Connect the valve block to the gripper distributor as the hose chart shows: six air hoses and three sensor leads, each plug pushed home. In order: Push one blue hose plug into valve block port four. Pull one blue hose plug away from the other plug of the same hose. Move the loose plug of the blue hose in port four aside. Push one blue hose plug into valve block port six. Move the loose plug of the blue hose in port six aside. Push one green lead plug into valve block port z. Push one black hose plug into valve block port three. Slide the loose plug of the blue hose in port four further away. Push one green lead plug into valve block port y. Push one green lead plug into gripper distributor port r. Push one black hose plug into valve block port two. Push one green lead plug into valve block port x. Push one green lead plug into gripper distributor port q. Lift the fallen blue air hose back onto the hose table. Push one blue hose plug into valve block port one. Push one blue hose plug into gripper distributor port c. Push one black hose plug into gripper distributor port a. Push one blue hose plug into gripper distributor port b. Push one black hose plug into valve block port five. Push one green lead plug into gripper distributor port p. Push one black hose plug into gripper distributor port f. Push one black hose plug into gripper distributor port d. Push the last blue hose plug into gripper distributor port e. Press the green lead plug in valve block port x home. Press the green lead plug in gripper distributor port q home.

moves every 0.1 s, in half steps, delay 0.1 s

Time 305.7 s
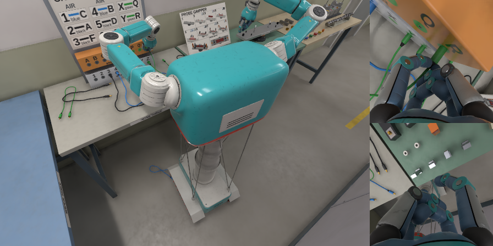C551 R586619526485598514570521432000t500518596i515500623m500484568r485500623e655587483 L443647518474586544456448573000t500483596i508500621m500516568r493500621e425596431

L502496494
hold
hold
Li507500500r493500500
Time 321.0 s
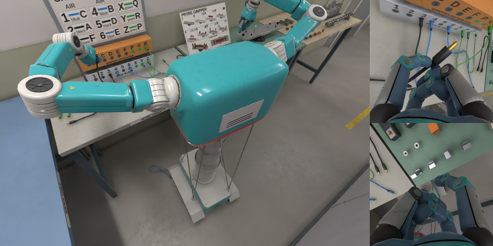C551 R586619526485598514570521432000t500518596i515500623m500484568r485500623e655587483 L392626450500577564499436577000t500483596i509500621m500516568r492500621e401588344

L483582541488454501500
L485580539492454499500
L485582535494458498500
L484586531494466500500
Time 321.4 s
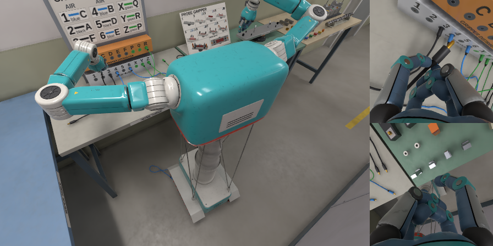C551 R586619526485598514570521432000t500518596i515500623m500484568r485500623e655587483 L387644459482582554473443578000t500482596i509500621m500516568r492500621e396605358

L486588527496476500500
L488584523498484500500
L490572521498490500500
L489554519
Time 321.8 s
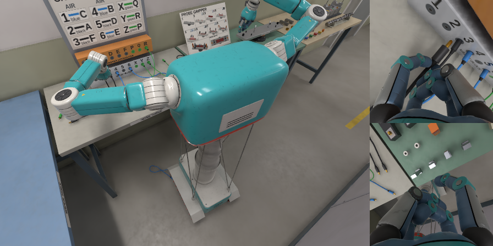C551 R586619526485598514570521432000t500518596i515500623m500484568r485500623e655587483 L383666466472584546457446572000t500483596i508500621m500516568r492500621e397621370

L491534515
L495520508
hold
hold
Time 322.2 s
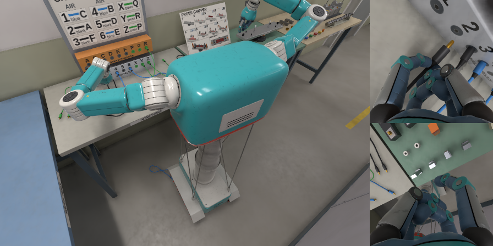C551 R586619526485598514570521432000t500518596i515500623m500484568r485500623e655587483 L382673469471584546456446572000t500482596i508500621m500516568r492500621e398624373

hold
L498498500
L496498502500498498500
L496498506498498498500
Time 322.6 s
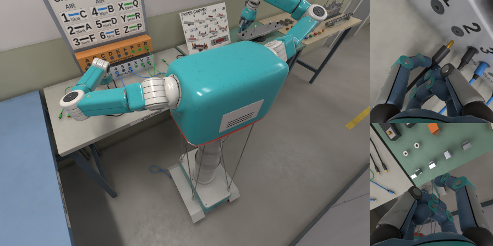C551 R586619526485598514570521432000t500518596i515500623m500484567r485500623e655587483 L381673469471584546455446572000t500482596i508500621m500516568r492500621e398624373

L497500508496500498500
L496500506496500496500
L494500506
L494500506498500498500
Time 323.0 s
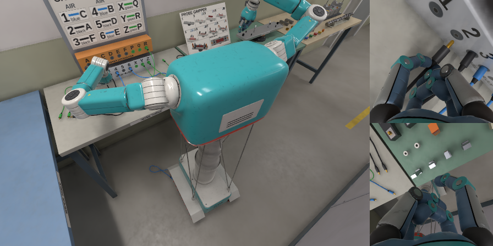C551 R586619526485598514570521432000t500518596i515500623m500484568r485500623e655587483 L380674471473586543454449573000t500483596i508500621m500516568r492500621e398625376

L497498508
L497496508
L494496506
L494494504
